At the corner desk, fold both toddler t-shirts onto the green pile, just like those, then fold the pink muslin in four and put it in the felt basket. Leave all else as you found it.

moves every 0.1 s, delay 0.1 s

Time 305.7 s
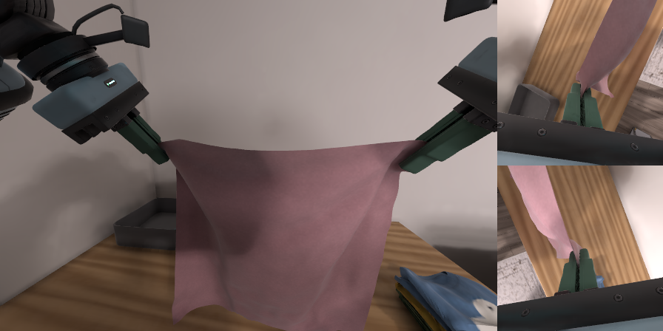C512 R549512307476579557528450582002e616518250 L462511318539579548505551414003e387523283 E508512

R502515507500500494500 L500513508501499506500
R503515511499500495500 L500515512500499505500
R503515514499500495500 L501516514500500505500
R503516517499501495500e497502505 L501516517500500505500
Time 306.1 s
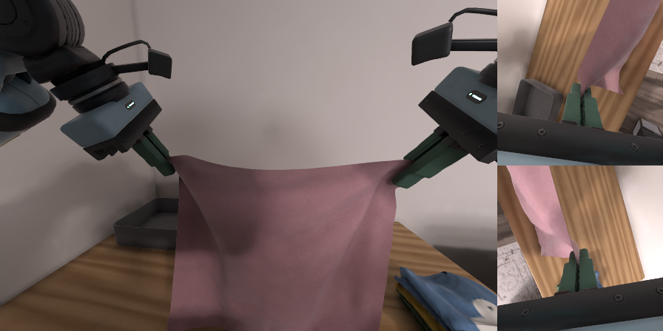C512 R550519310483581556523448582002e615519252 L462517322531581549501552414003e389524285 E508512

R504516520499501495500e496502506 L501516519500500505500
R504515520499500496500e496504507 L501516520501500505500
R503516520499500496500 L502516520501499505500
R503515521 L502515520
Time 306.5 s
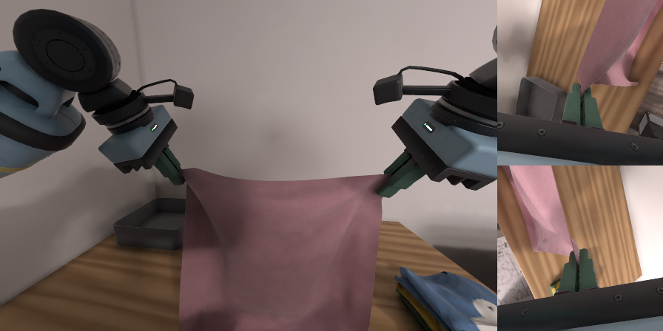C512 R551525318489583555520448583002e613520255 L462524331525583550497552415003e391527287 E508512

R504515522500501498500 L502515522500500502500
R504514523500500498500 L502515523e504505504
R503514524 L503515524501500501500e504505504
R504514525500500499500 L503514525501500501500e506505505
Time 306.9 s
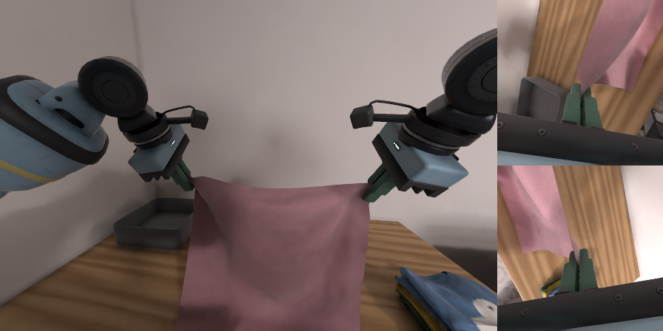C512 R553532328492584554518448583002e611523258 L463530340522584550496552414003e393529289 E508512

R504515526 L503515525501500502500
R503515525500501499500 L503516525
R504516524 L503516524
R504515523501500499500 L503515523500500501500
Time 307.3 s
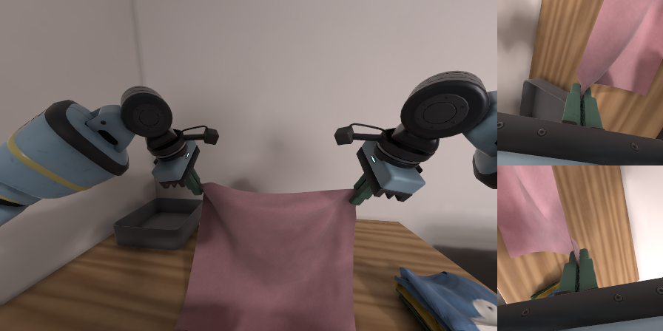C512 R554539339493584554518448584002e609527263 L465537351520584550495552415003e396532292 E508512

R503516522 L503516522
R503517522 L503517521
R503518522e494506507 L502518521
R503517521e494506507 L503518521
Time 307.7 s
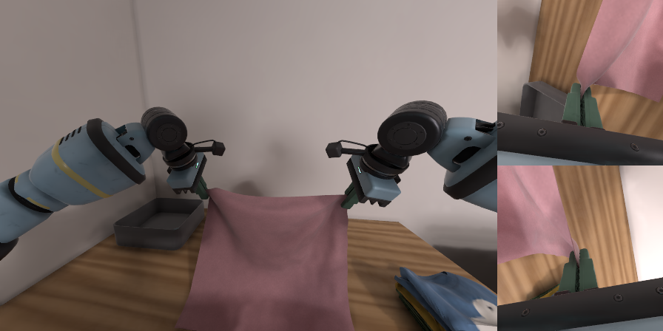C512 R556547350494584554518448583002e605531267 L466545362520584550495552415003e401536295 E508512

R503517520e494507507 L503517520501500500500
R503518519 L502517519
R502518519 L502518518
R502517518 L502517518
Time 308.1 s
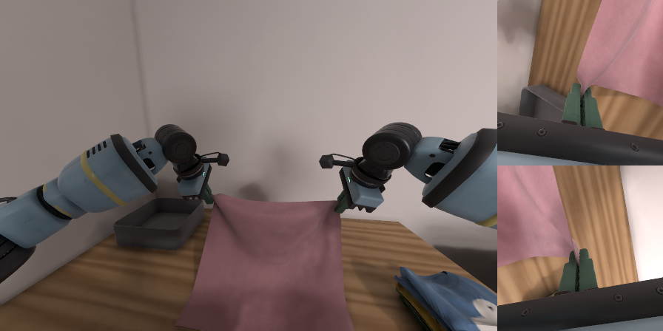C512 R557554359494584554518448583002e602534270 L467553371520584550495552415003e404540297 E508512

R503517517 L502518517
R502517516 L502517516
R502517515 L502517515
R502517515 L502517514
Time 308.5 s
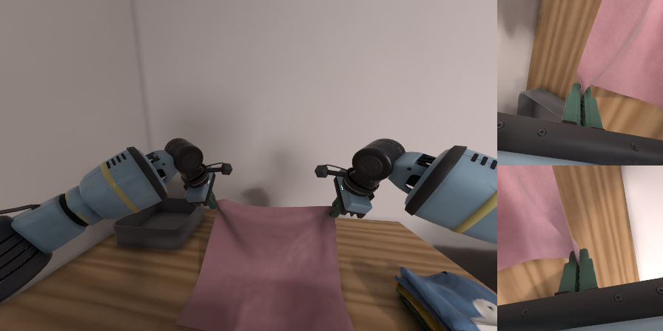C512 R558561365494584554518448583002e600537272 L468559377520584550495552415003e407543298 E508512

R502517514 L502517514
R502517513 L502517514e507504502
R502516512 L501515512
R501509508 L501509507
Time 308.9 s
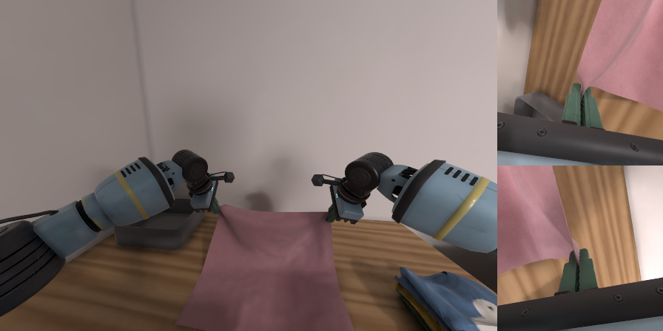C512 R559570372494584554518448583002e596542275 L469568384520584550495552415003e411546300 E508512

hold
hold
R500500499
hold
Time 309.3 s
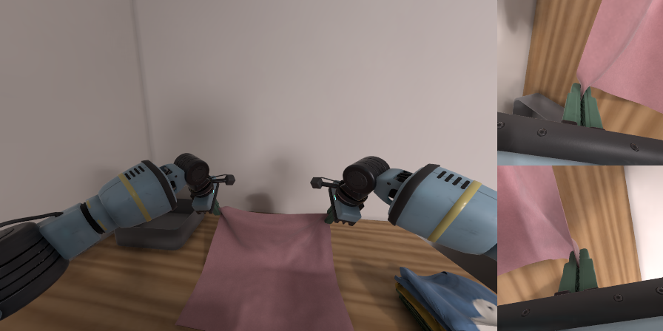C512 R559570372494584554518447583002e596542276 L469569385520584551495552415003e412546300 E508512

hold
hold
L499500500
hold
hold
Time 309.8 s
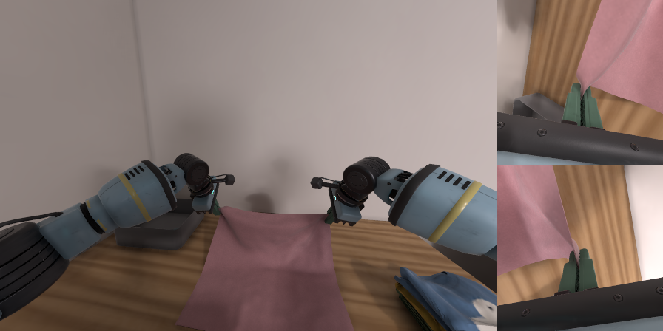C512 R559570372494584554518447583002e596542276 L469569385520584551495552415003e411546300 E508512

hold
E500501
E494514
E483538
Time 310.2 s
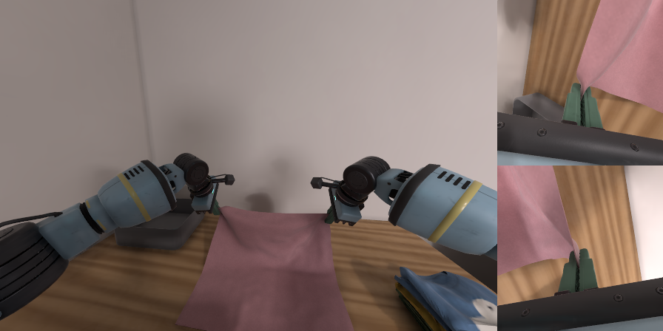C513 R558570373494584554517447583002e596542276 L468568385520584551496552415003e411546300 E508513

E472562
E469569
E476554
hold
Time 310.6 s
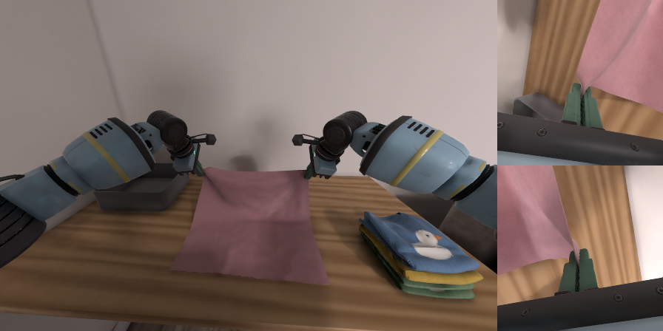C526 R543565379488584553509447585002e590537287 L453563381515584552504552415003e404541291 E502526

hold
hold
hold
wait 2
R499497493 L499497494
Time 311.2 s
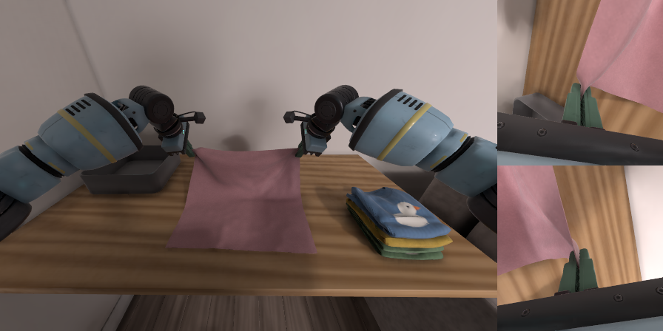C530 R538564380487584553506447585002e589536290 L448562380513584553507552415003e402540289 E500530

R499494486 L499494487
R499493481e513493494 L499494483
R499496480 L498496482
R499498480 L498499482
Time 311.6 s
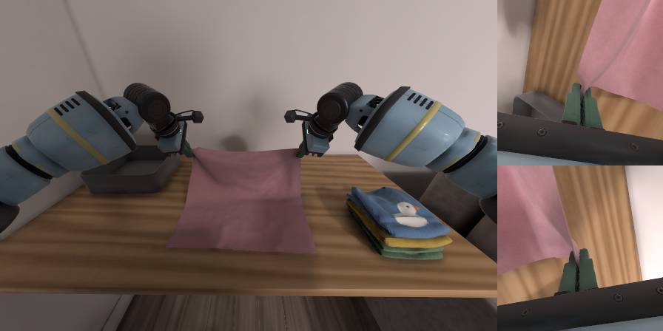C530 R538562376487584553506447585002e592535288 L448561376513584553507553415003e398540287 E500530

R499501480 L499501481
R499501478 L499501479
R499503476 L500503477
R499507475 L500506476
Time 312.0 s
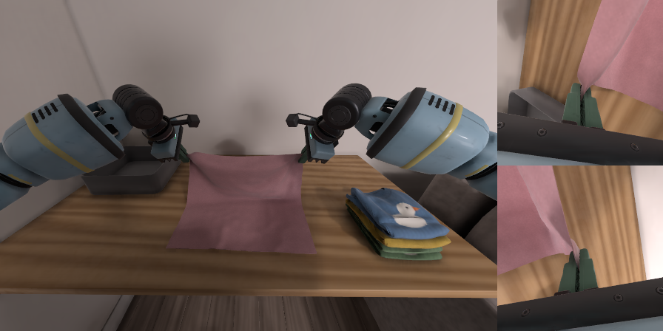C530 R538563366487584553506447585002e599535285 L447561368513584553507553415003e392541284 E500530

R499509474 L499509475
R499511474 L499511476
R499511475e513502492 L500511477
R499511478e511501493 L500512479499501500500e487504491
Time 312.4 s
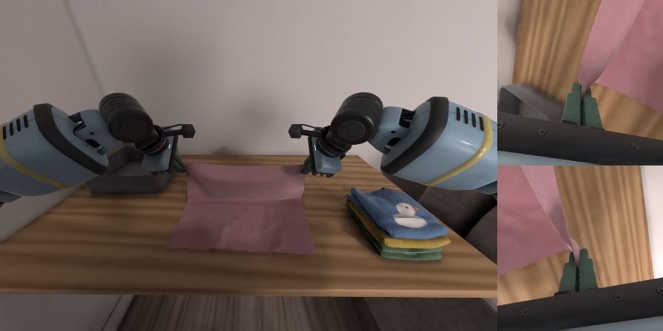C530 R537567354486584553506447585002e607537281 L447565356512584553507553415003e384545279 E500530

R500511480 L499512481
R500512481 L500511482
R499515481 L500514482
R499515482 L499515483
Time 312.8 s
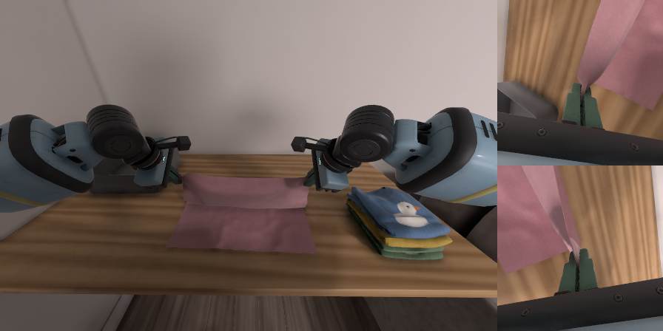C530 R537570346486584553506447585002e610538279 L446568348513584553506553415003e380545276 E500530

R499515484 L499515484
R500516485 L500516484
R500517485 L500516485
R500517486 L500517486
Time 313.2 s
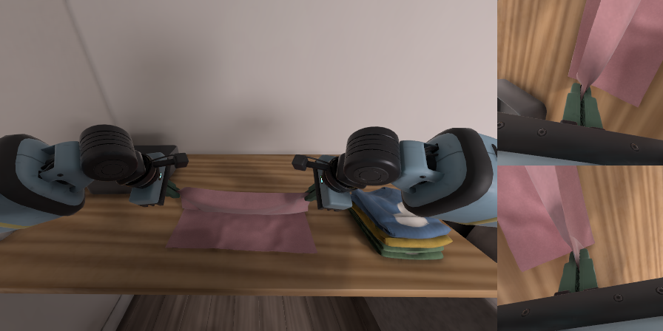C530 R537577338486584553506448585002e613541276 L446575341513584553506553415003e376548272 E500530

R500518487 L500518487500500499500
R500519488e503506497 L500519488
R500520489e503505497 L500520488
R500520490 L500521488
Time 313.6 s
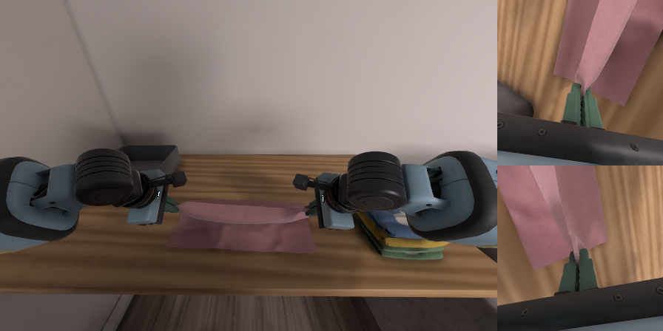C530 R537585332486584553506448585002e615544275 L446583335513584553507553415003e373552269 E500530

R500519491 L500519490
R500513494 L500512494
L500504498
hold
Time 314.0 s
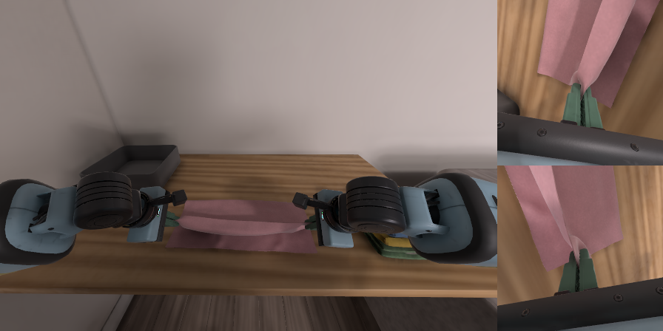C530 R537592328486584553506448585002e617548273 L446590331513584553507553415003e371555267 E500530

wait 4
R499500501
hold
hold
hold
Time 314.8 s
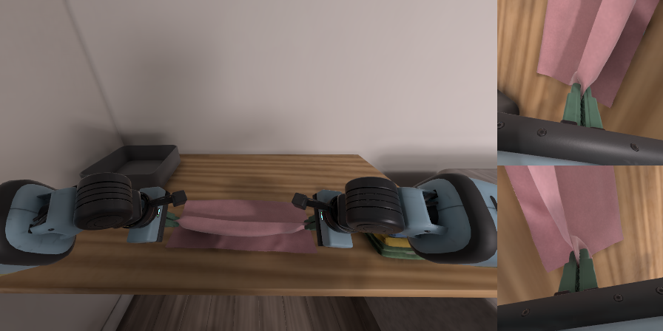C530 R536592329486584553506448585002e616548274 L446590331513584553507553415003e371555267 E500530

R501505495 L500506497e498498498
R501511491 L500511493
R501513490 L501512492
R500512491500500499500 L501512492
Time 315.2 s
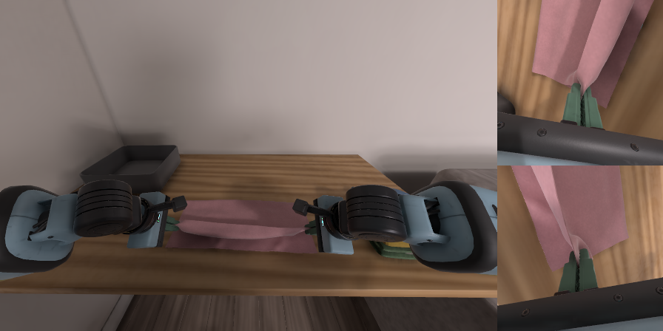C530 R536595326486584553506448585002e617549273 L446593329513584553507553415003e371555266 E500530

R501511493 L500511493
R501510493 L500510494
R501509494 L501509494
R501508495 L501508495
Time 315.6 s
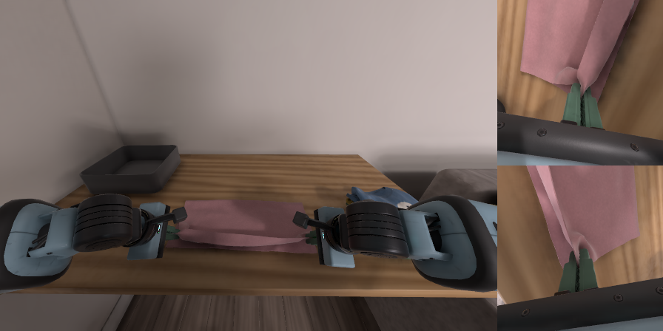C530 R537600323487584553506448585002e618551272 L446598327513584553507553415003e370558264 E500530

R500505497
L500502499
hold
hold
hold
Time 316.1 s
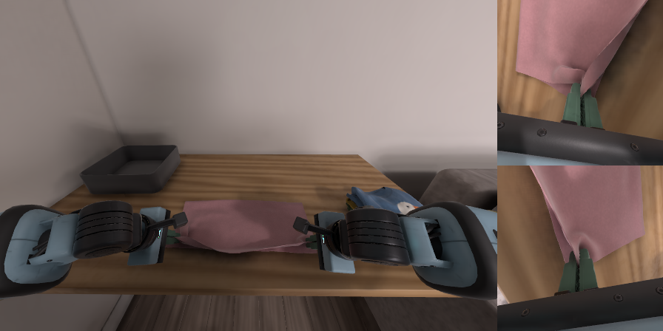C530 R537601322487584553506448585002e618552272 L446600326513584553507553415003e370559264 E500530

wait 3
R500492505 L500492505
R500484510 L500483510
R499479513 L499479513
R499479514 L499480515
